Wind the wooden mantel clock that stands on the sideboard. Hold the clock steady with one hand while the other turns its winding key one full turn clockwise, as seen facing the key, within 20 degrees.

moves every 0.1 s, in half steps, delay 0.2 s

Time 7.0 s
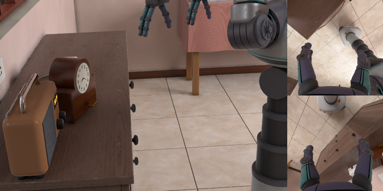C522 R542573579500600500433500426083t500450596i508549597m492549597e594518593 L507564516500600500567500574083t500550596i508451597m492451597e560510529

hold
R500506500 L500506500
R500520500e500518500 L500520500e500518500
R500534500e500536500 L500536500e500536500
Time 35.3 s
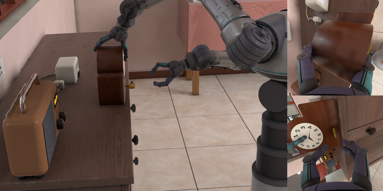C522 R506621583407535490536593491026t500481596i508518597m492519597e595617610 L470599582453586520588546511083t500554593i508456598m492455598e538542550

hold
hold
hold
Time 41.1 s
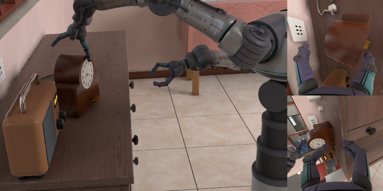C522 R506621583407535490536593491026t500481596i508518597m492519597e595617610 L445587558461586532588546485083t500563588i508444592m492443592e515547528

L506478496
L504486498
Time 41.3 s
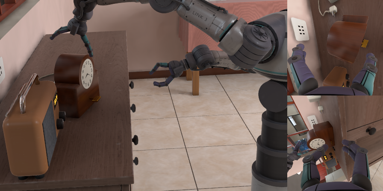C522 R506621583407535490536593491026t500481596i508518597m492519597e595617610 L445585558461586532588546485083t500564587i508440590m492440590e515547528

Lt500499501
hold
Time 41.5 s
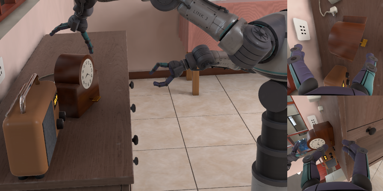C522 R506621583407535490536593491026t500481596i508518597m492519597e595617610 L446583557461586532588546485083t500564587i508438589m492438589e516545527

hold
hold
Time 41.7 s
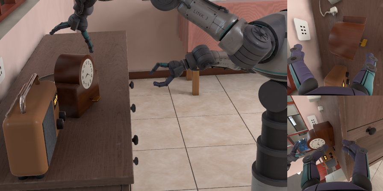C522 R506621583407535490536593491026t500481596i508518597m492519597e595617610 L446583558461586532588546485083t500563587i508438589m492438589e516545527

hold
hold
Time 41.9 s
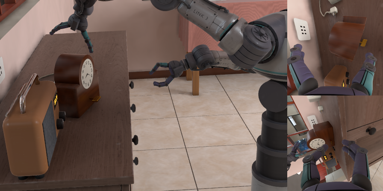C522 R506621583407535490536593491026t500481596i508518597m492519597e595617610 L446583558461586532588546485083t500563588i508438589m492438589e516545527

hold
hold
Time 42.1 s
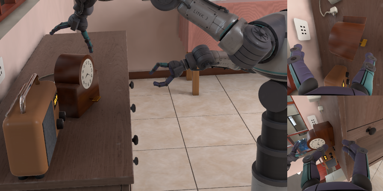C522 R506621583407535490536593491026t500481596i508518597m492519597e595617610 L446583558461586532588546485083t500563588i508438589m492438589e516545527

hold
hold
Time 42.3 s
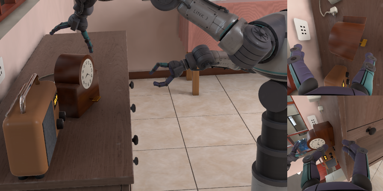C522 R506621583407535490536593491026t500481596i508518597m492519597e595617610 L446583558461586532588546485083t500563588i508438589m492438589e516545527

done
